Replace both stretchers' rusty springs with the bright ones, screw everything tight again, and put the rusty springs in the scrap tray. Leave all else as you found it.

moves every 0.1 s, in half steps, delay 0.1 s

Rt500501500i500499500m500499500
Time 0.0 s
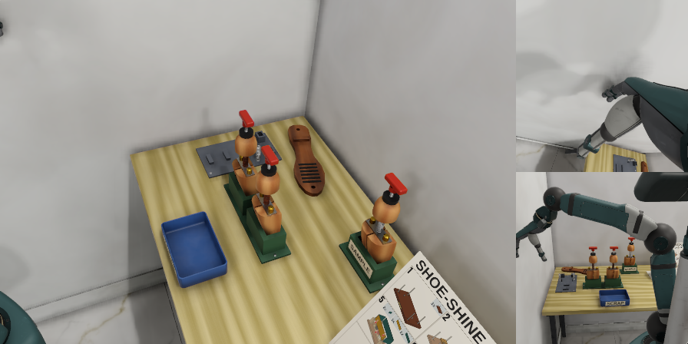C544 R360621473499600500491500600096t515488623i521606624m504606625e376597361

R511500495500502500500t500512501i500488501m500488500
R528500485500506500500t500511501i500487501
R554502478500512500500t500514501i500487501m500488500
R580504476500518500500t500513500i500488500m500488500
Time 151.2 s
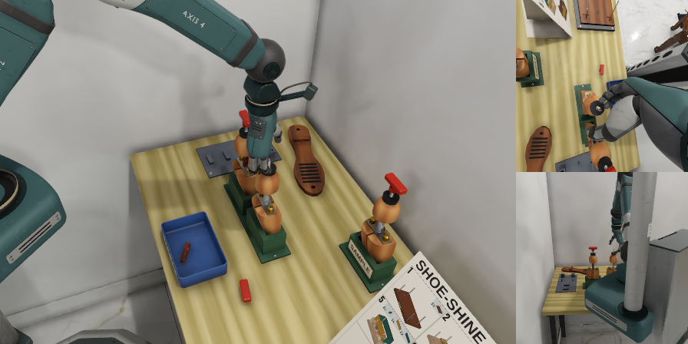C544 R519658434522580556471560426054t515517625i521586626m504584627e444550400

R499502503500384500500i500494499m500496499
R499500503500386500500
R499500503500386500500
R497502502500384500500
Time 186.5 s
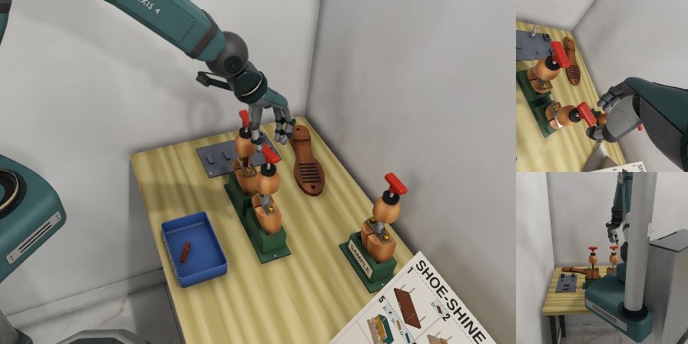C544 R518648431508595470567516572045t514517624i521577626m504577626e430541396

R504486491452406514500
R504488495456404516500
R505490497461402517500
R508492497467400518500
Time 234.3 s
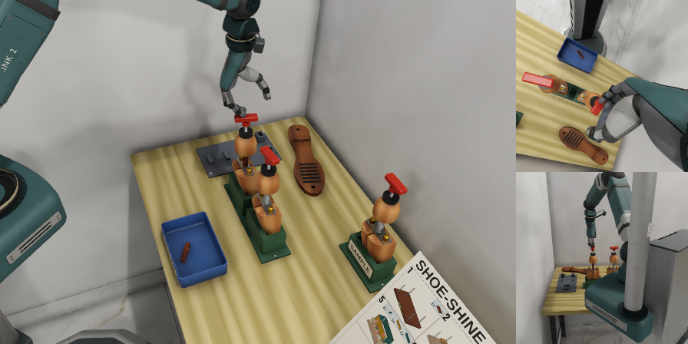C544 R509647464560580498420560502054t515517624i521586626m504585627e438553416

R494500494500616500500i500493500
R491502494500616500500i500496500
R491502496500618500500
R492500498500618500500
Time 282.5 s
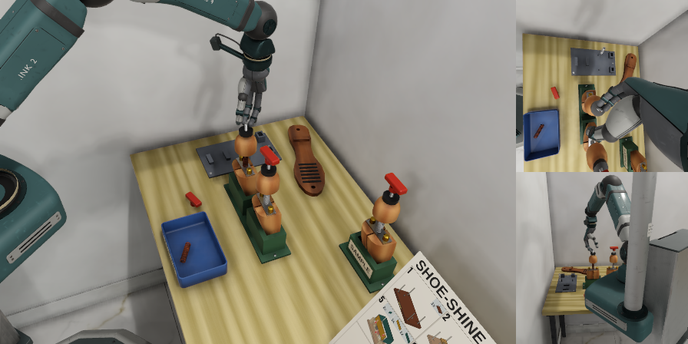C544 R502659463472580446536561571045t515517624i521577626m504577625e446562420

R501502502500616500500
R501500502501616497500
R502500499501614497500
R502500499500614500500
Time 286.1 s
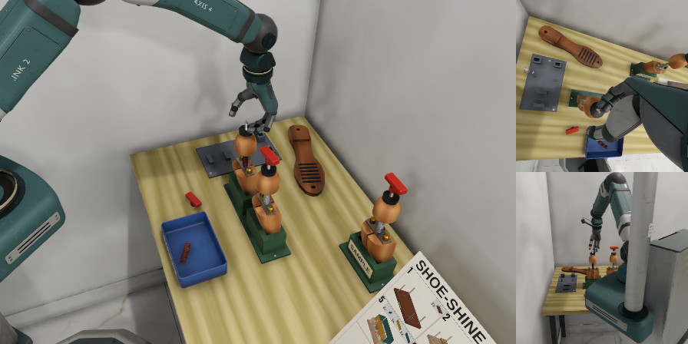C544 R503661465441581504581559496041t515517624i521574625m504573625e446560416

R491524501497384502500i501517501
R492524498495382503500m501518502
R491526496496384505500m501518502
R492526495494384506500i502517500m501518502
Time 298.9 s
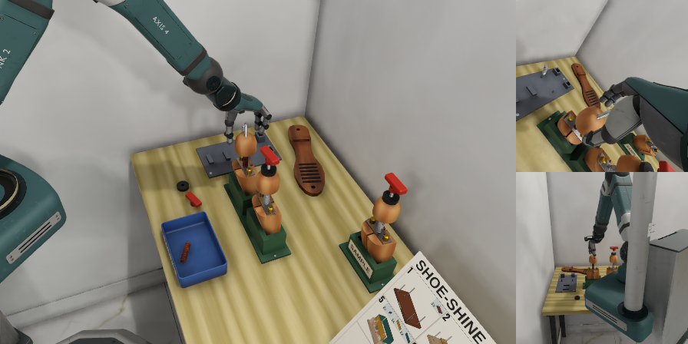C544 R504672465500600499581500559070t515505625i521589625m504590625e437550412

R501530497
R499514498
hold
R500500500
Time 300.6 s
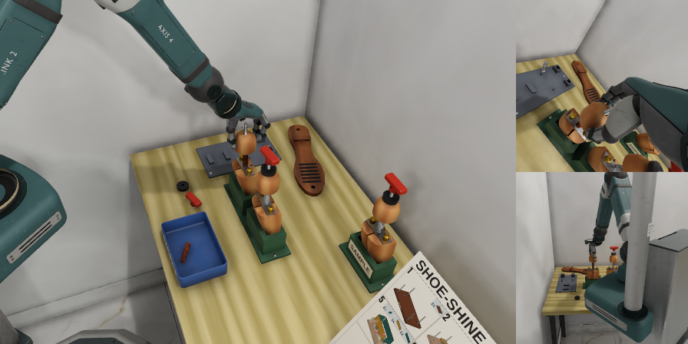C544 R504674464500600500581500559049t515514624i521578625m504578625e439552413

R499398498
R500406500
R495432503
R485460510500498500500
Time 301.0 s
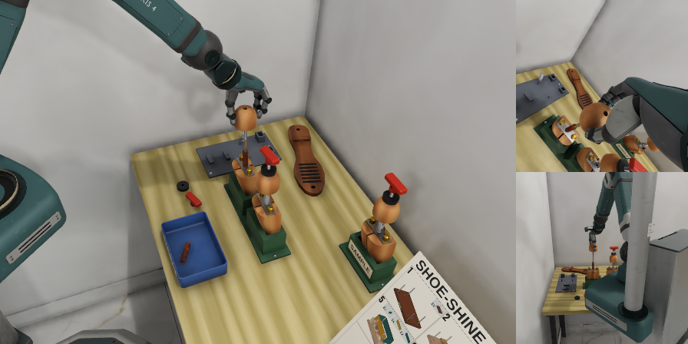C544 R504654464500600500581500559048t515514624i521577625m504577625e429543406

R470494516500494500500
R455526523500490500500
R443554529500488500500
R430576535500484500500
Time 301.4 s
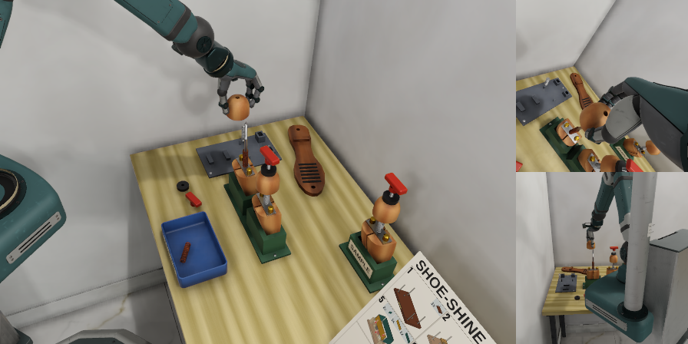C544 R498652467500600500579500562048t515514624i521577625m504577625e426541405

R425590538500484500500
R425596538500484500500
R425598538500484500500
R423598539500482500500
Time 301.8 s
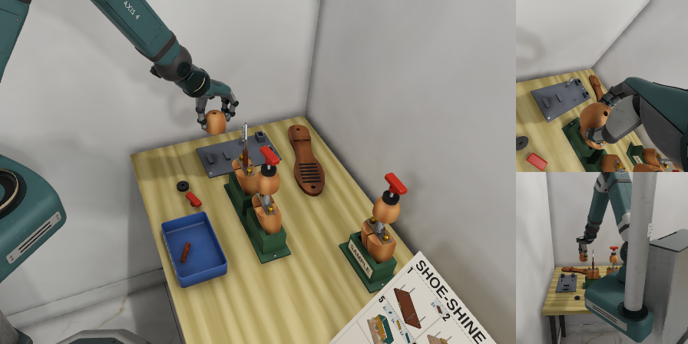C544 R483670474500600500571500571048t515514624i521577625m504577625e428546415

R423596539500482500500
R423596536500482500500
R426598537501482502500
R426598537503482501500
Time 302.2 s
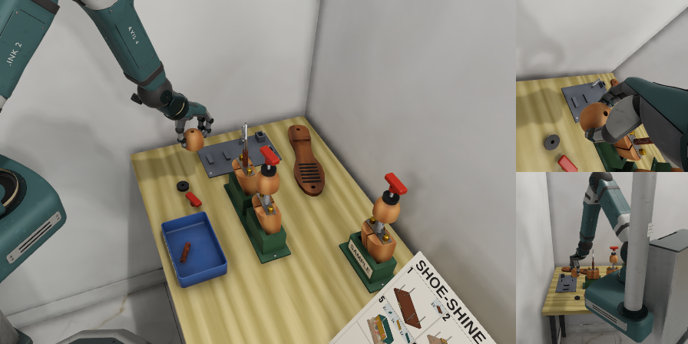C544 R467691482500600499560500580048t515514624i521577625m504577625e431558429

R428598536503482501500
R431592533501484502500
R446582527501488502500
R466566517500492500500
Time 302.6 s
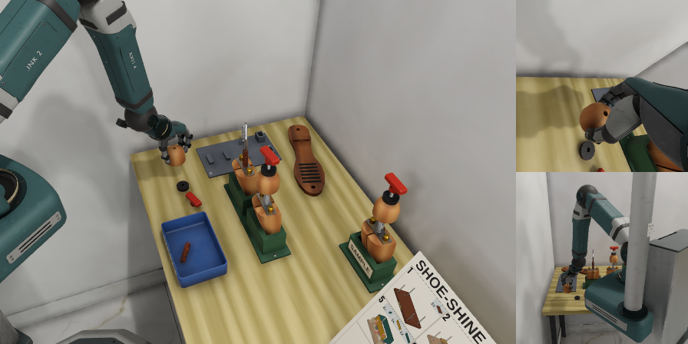C544 R452712489500600500550500587048t515514624i521577625m504577625e431574444

R482550509
R492536503502498499500
R497522499
R500508500500500500500
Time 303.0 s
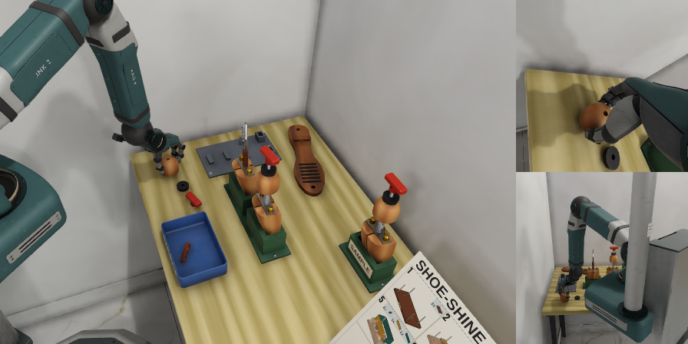C544 R447724491500600500546500589048t515514624i521577625m504577625e430585450

hold
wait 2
Rt500507500i500495500m500498500
Rt499500500i500499500m500499500
Rt500498500i500502500m500502500
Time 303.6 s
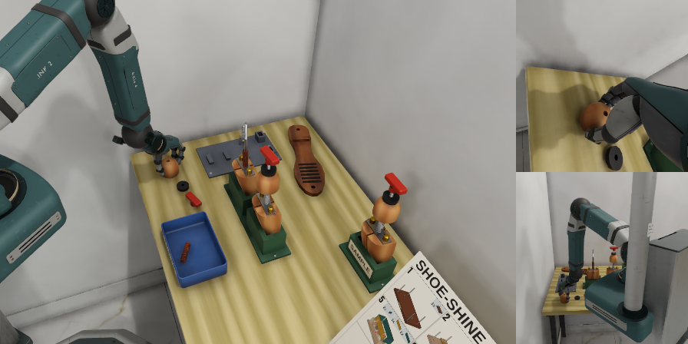C544 R447725491500600500546500589049t515513624i521577626m504577625e431586451

Rt500496500i500504500m500504500
Rt501495500i500508500m500508500
hold
Rt500499500i500504500
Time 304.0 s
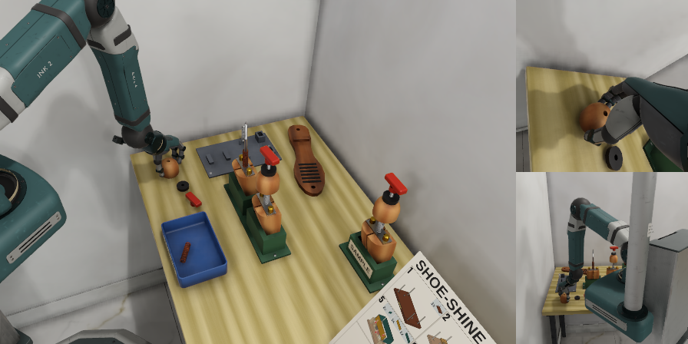C544 R447725491500600500546500589057t515509624i521581626m503581625e431586451

hold
Rm501500500
hold
R500492500
R500482500
R500470500
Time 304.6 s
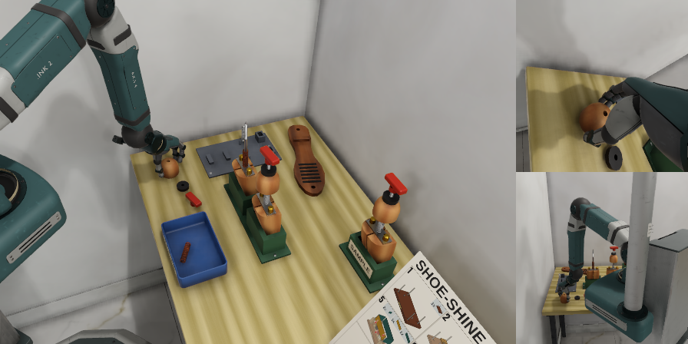C544 R448725491500600500546500589062t515508624i521585626m504585625e431585451

R500458500
R500458500
R500466500
R500478500
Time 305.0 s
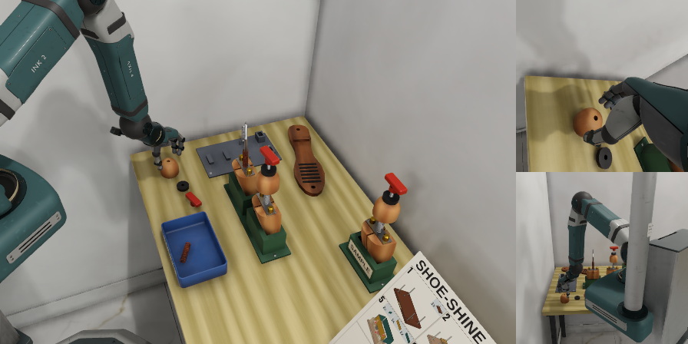C544 R447717491500600500546500589062t515508624i521585626m504585625e429578448

R500490500
hold
hold
R516490492499500498500t500506500i500496500m500494500
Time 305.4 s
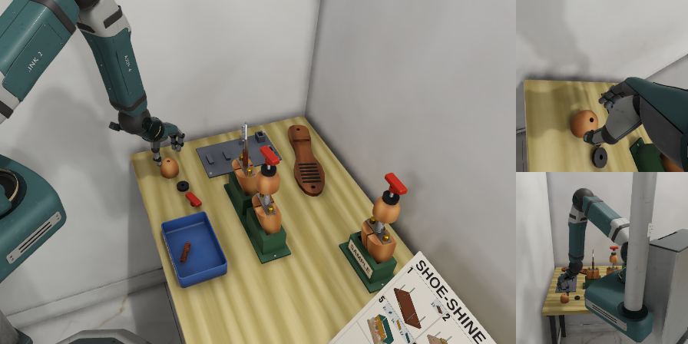C544 R447714491500600500546500589062t515508624i521585626m504585625e428575447

R535480485499500494500t500512500i500490500m500488500
R559466473496500490500t500512500i500489500m500488500
R575454465494500487500t500511500i500488500m500489500
R588448459493498485500t500503500i500494500m500495500
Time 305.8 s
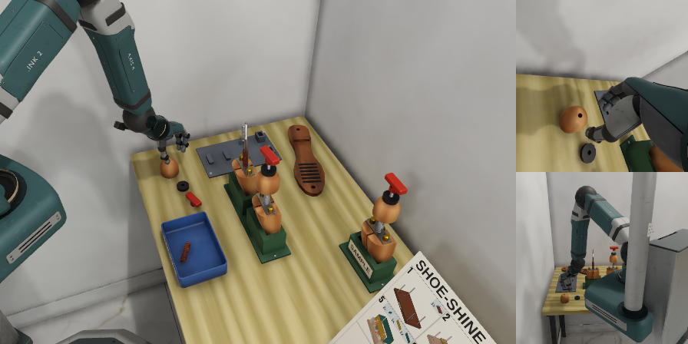C544 R455710488504600499546499589044t515518625i521577626m504575625e431572443

R594446458492498484500t500503500i500495500m500497500
R597446456492498484500t500499500
R598446453492498484500t500504499i500495499m500498500
R596448454490500485500t500503500i500499500m500499500
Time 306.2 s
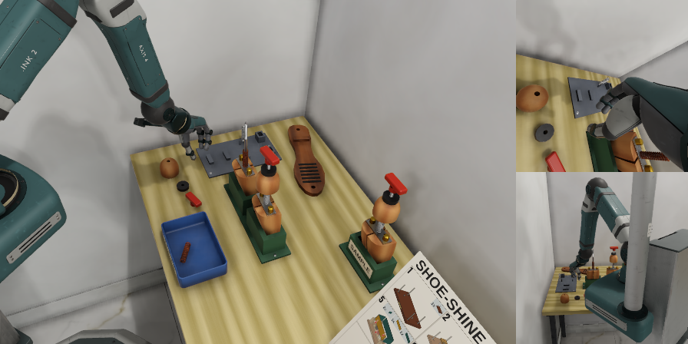C544 R474698479516599493545499589033t515522625i521570626m504570625e436564432

R595454455490500487500t500505499i500497499
R587468455492504491500t500501500i500502500
R575484458497510495500
R559494466499510498500
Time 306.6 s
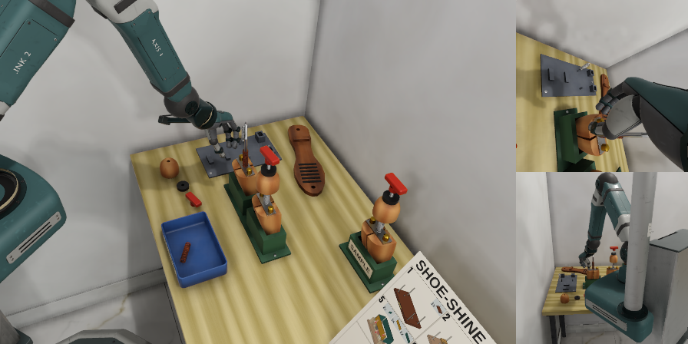C544 R494689470525596487546500589027t515526624i521567625m504569625e441559423

R541498475499508498500
R521500485
hold
hold
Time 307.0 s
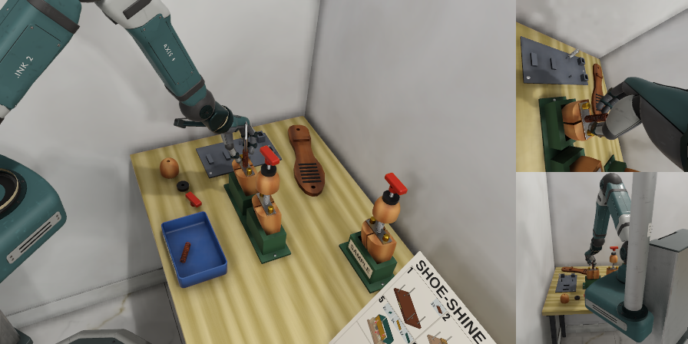C544 R503688465525596485551500586028t515525624i521569625m504569625e444560420

hold
Rt500510500i500489500m500489500
Rt500502500i500498500m500499500
Rt500503500i500496500m500497500
Rt500503500i500495500m500495500
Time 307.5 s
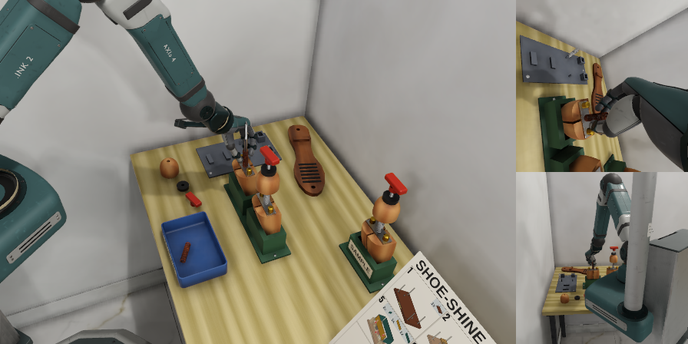C544 R503688465525596485551500586018t515530624i521563626m504563626e444560420

Rt500503500i500495500m500495500
Rt500504500i500495500m500495500
Rt500502500i500499499m500499499
Rt500503499i500496499m500498499
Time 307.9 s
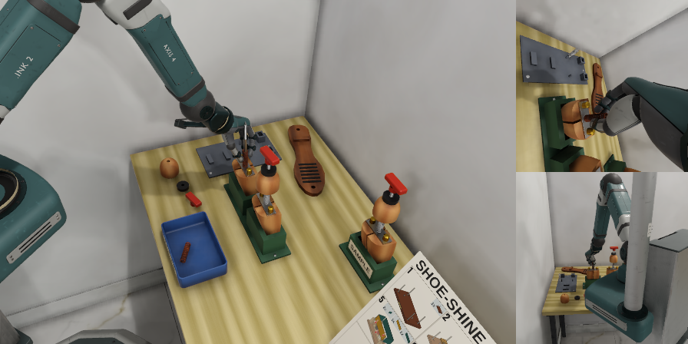C544 R503688465525596485551500586012t515533624i521559626m504560626e444560420

Rt500505499i500495499m500497499
Rt500502499i500497499m500498499
R500488500t500502499
R500466500t500503499
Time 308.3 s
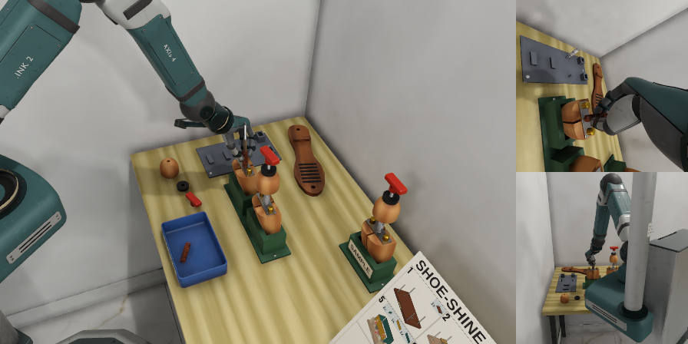C544 R503688465525596485551500586008t515534624i521556625m504559625e444560420

R500436500
R500410500t500504499
R499396498
R500390500i500498500m500498500
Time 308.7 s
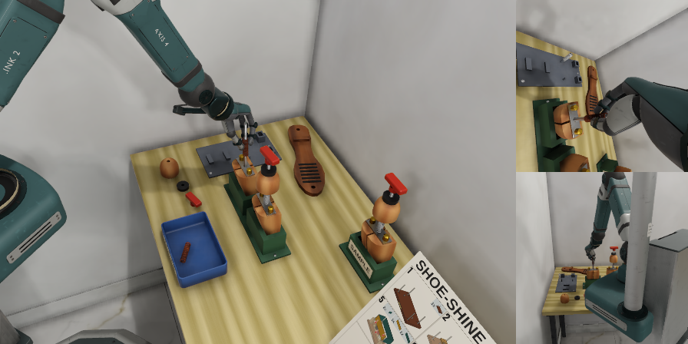C544 R503676465525596485551500586008t515534624i521557624m504559625e438552415

R502392499
R502400499t500504499i500497499
R500418496t500505499m500497499
R496442493497496499500
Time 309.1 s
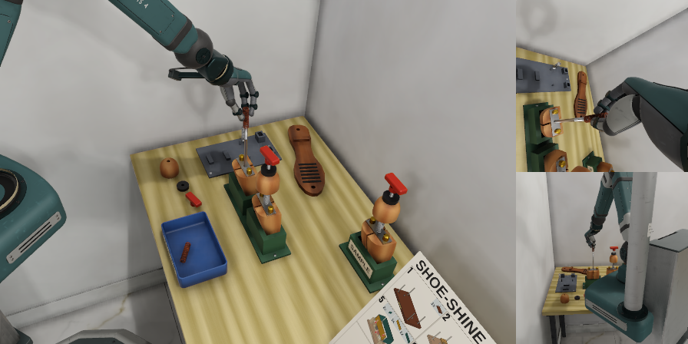C544 R503653465525596485551500586008t515534624i521556625m504558625e427542406

R489476483491490496500
R480516472484482493500t501506499i499497500
R472548459479474492500m500497499
R464570447474468488500
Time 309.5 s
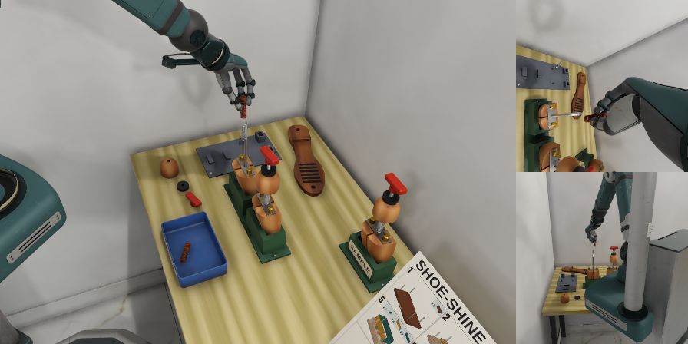C544 R501647461529594481545504589007t515535624i521556625m504558625e422539402

R458582441471464487500t500506498i500495498m500496498
R457586439471462487500t500504499i500496499m500497499
R459586438471462487500t499503499i500498499
R461588437471462487500
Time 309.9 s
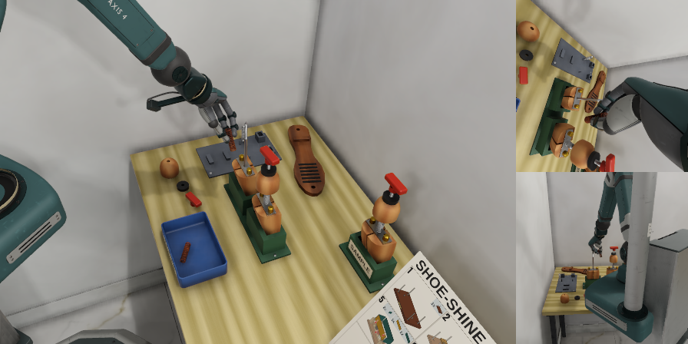C544 R493663449544586473521520596007t516535624i521556625m504558625e425540403

R461588437470462490500t499502499m500498499
R461586437470462490500i500499500
R461586437473464491500t500503499
R461588437473464491500t500506498i500498499
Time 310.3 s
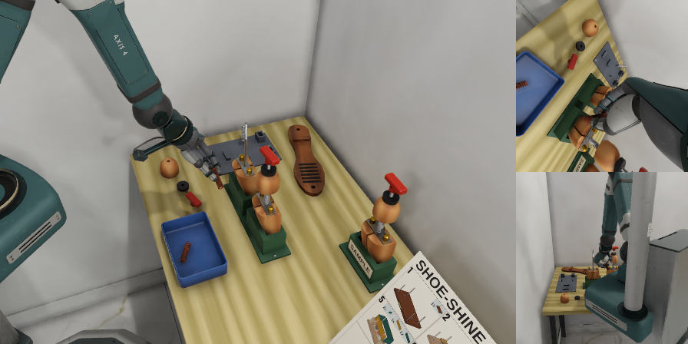C544 R485682435559575470497539592008t515534624i521556625m504557625e433546408

R463588441474466493500t500507498i500497498
R469582446478470495500t500505499i500498499
R477572460485480495500t500505499i500497499m501497499
R486556478492490498500t500506499
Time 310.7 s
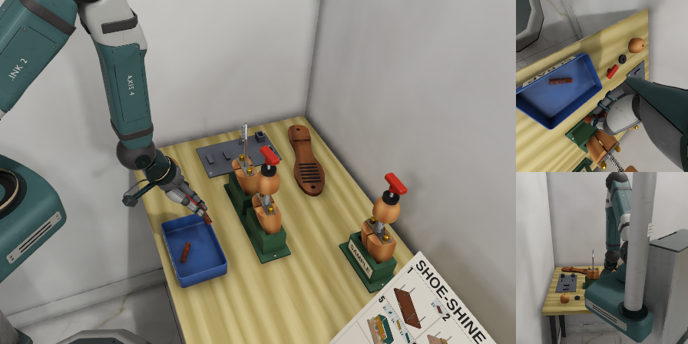C544 R478700423570566474478556580007t515535624i521556625m504558625e447559414

R495536492497496499500
hold
R500502500t500505498
hold
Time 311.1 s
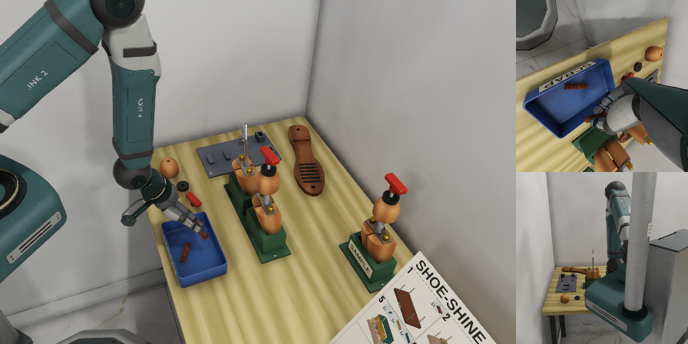C544 R476708420573564475475559577007t515535624i521556625m505558625e454568417

Rt500504499i499498500
R500508500t500505499
R503524501t501506498i499497499m500496498
R503536501i500497499
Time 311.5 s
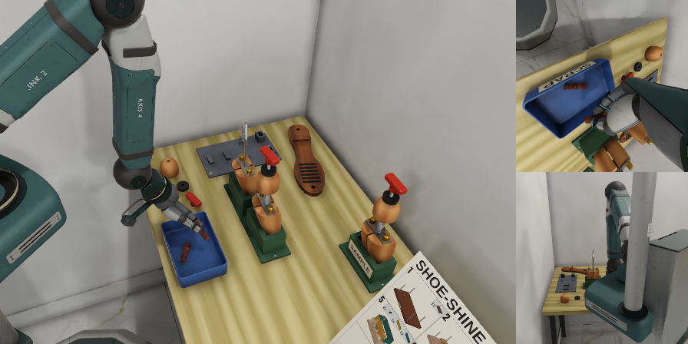C544 R476709420573564475475559577008t515534624i521556625m505558625e454568417

R503540501t500504499i500498499m500497499
R500538500
R500534500t500506499i500497499m500497499
R500530500t500507498
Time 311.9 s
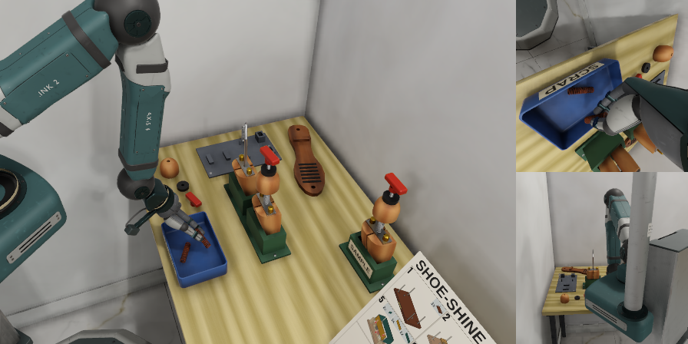C544 R477717420573564475475559577008t515534624i521556625m504558625e459577419

R500528500t500505498
R498522501t500504499i500498499
Rt500503499
Rt500504499
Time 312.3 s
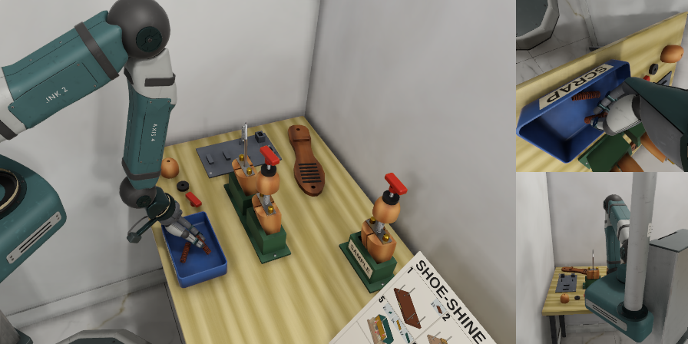C544 R477723420573564475475559577007t516534624i521555625m504557625e461584421

Rt500506499
Rt500506498i500497499
Rt500503499i500499499m500498499
Rt500499500i499500500m500499500
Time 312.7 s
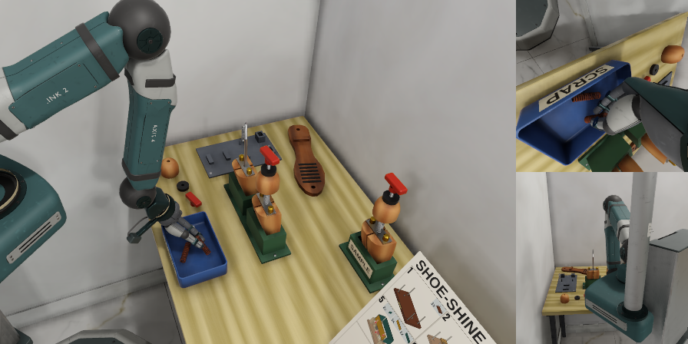C544 R476723420573564475475559577007t516534624i521555625m504557625e461584421

Rt500497500i500502500m500502500
Rt500496500i500504500m500505500
Rt500490500i501512500m500512500
Rt500493500i500511501
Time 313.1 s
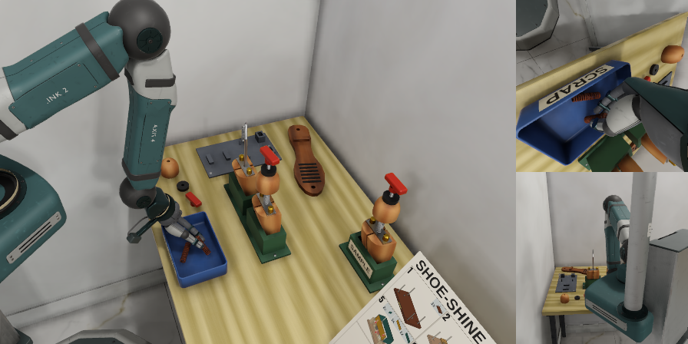C544 R476723420573564475475559577012t515532624i521557625m504559625e461584421

Rm500506500
hold
Ri500501500
hold
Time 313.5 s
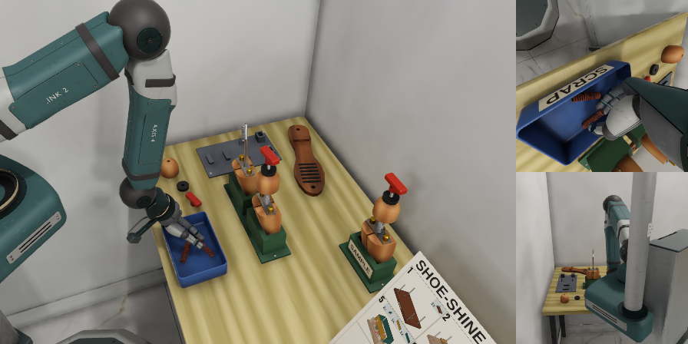C544 R476723420573564475475559577029t515525624i521568626m504569625e461584421

hold
hold
R500488500
R500466500
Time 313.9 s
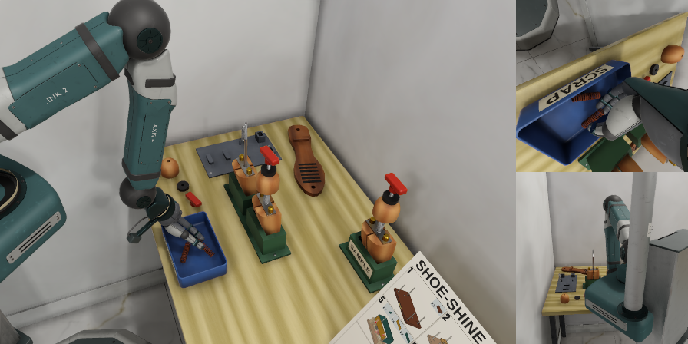C544 R476723420573564475475559577029t515524624i521569625m504569625e461584421

R499448503
R501444509
R505452527506504501500
R511468555511506503500
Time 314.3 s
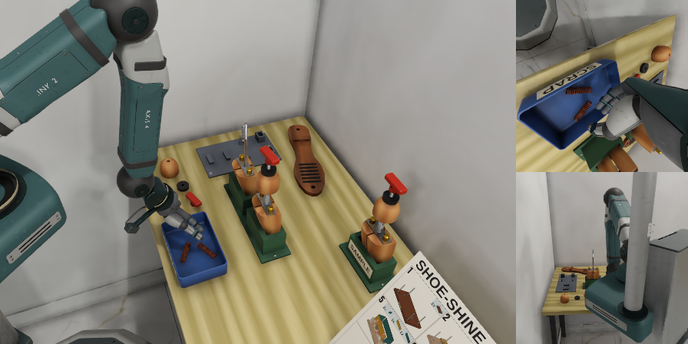C544 R476714421573564475474559577029t515524624i521569625m504569625e456574419

R512482584516510507500
R515490611520514509500
R516494624522516510500
R515494630524518511500
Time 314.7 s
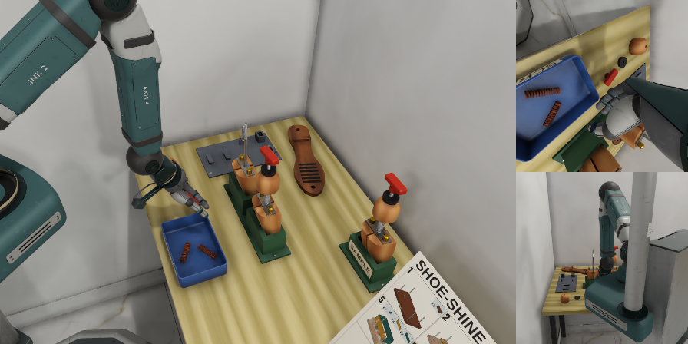C544 R479709438568570477478549585029t515524624i521569625m504569625e449568424

R514494633525520513500
R517496633523522514500
R522496633523522514500
R525496631523524514500
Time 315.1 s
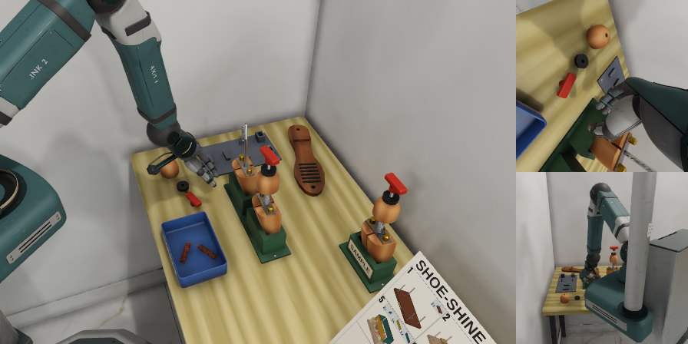C544 R483708465558579480488532594029t515525624i521569625m504569625e443570432

R528496628523524514500
R533496628520522513500
R537496628520522513500
R539498627520524513500
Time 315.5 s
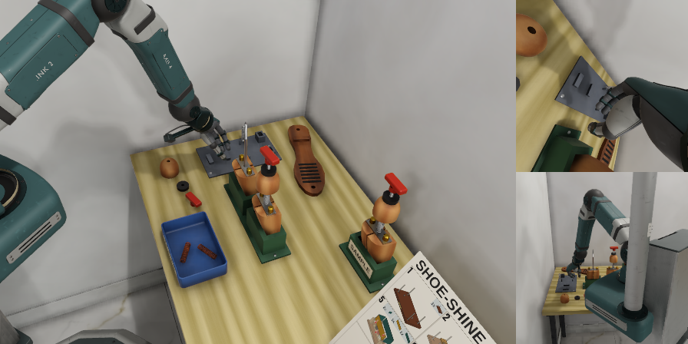C544 R489708493545588484502517599029t515525624i521569625m504569625e441578440

R539500622520524513500
R537502616518522514500
R534504599516518511500
R524508572511512507500
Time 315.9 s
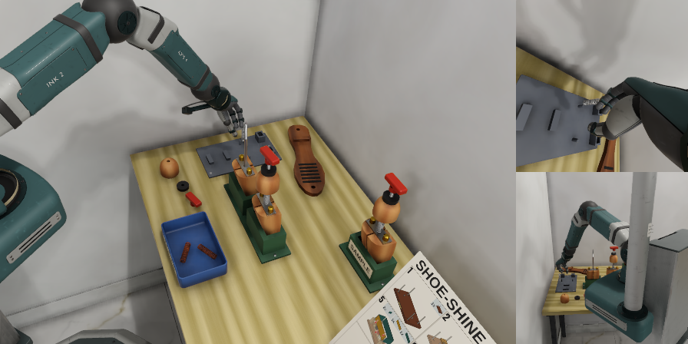C544 R497708519533594489519505598029t515525624i521569625m504569625e442592446

R514508541507506503500
R505504516503502501500
hold
R500500500
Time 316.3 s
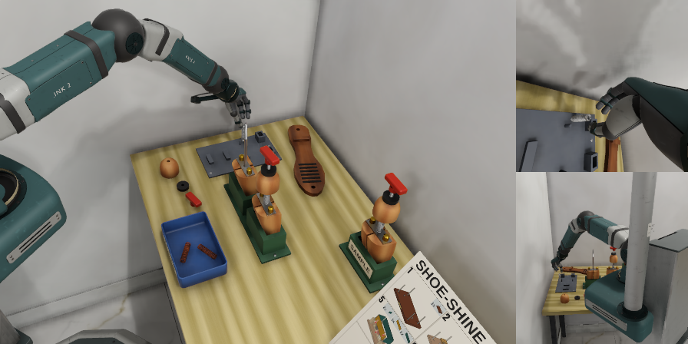C544 R500709529528596492524501597029t515525624i521569625m504569625e442602449

hold
R501510502
R503524501
R503536501
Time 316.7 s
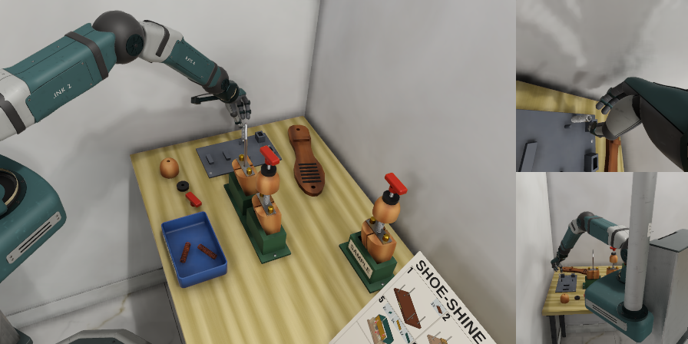C544 R500710530528596493524500597029t515525624i521569625m504569625e442603449

R503540501
R500538500
R500534500
R500524500
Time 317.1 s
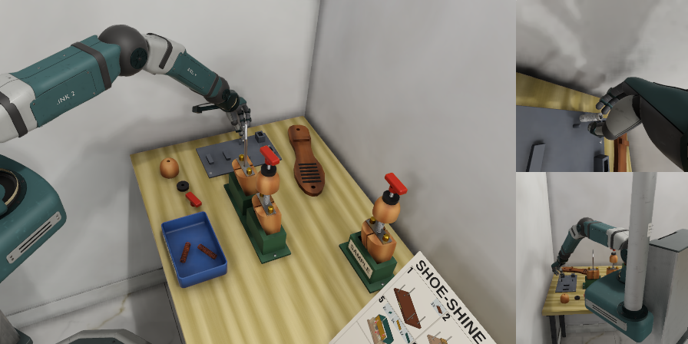C544 R501719530528596493524500597029t515525624i521569625m504569625e443610450

R500512500
hold
hold
Rt500505500i500494500m500495500
Rt500511500i500490500
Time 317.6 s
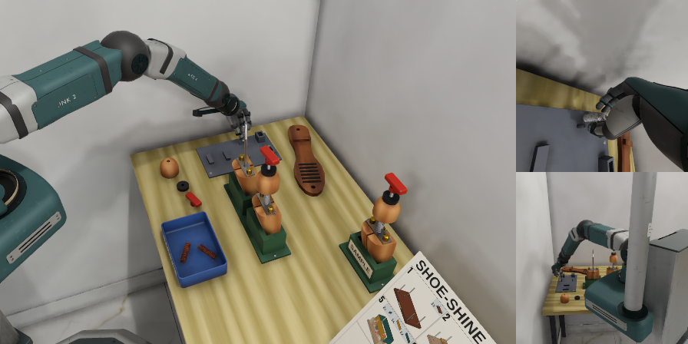C544 R501721530529596493524500597029t515525624i521569625m504569625e443613450

Ri500495500m500495500
Rt500504500i500495500m500494500
Rt500502500i500497500m500495500
Rt500502499i500496499m500499499
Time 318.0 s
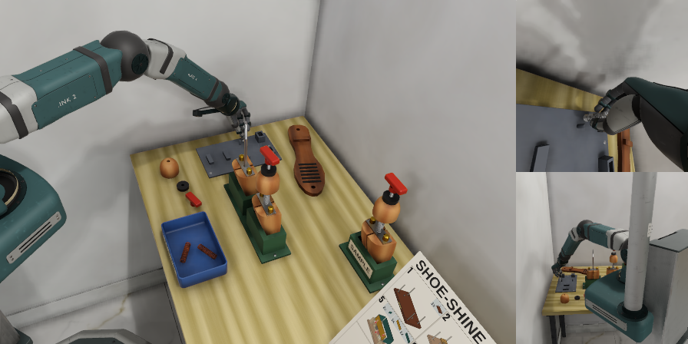C544 R501721530529596493524500597013t516534624i521561626m504563626e443613450

Rt500501500i500499500m500498500
Rt500503499i500497499m500498499
R500496500
R500478500
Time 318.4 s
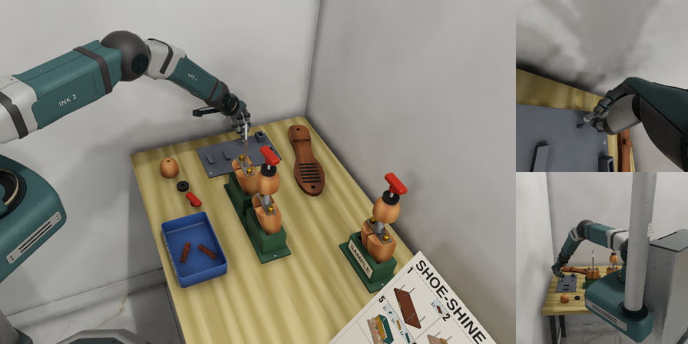C544 R501721530529596493524500597010t515534624i521559625m504560625e443613450

R499454498m500499500
R500434486500502500500
R500424469500504500500t500503499
R501416445500506500500i499497499
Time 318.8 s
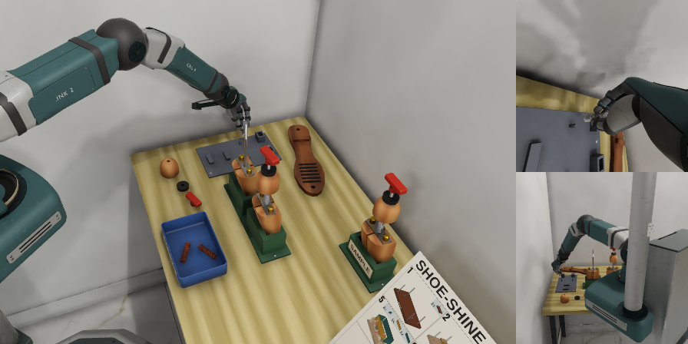C544 R501712529529596493525500597009t515535624i522558625m504559625e443604449

R503410425500508500500t500504499m500498499
R504406415498510501500t500505499
R503406411498510501500i500497499
R503408411498510501500
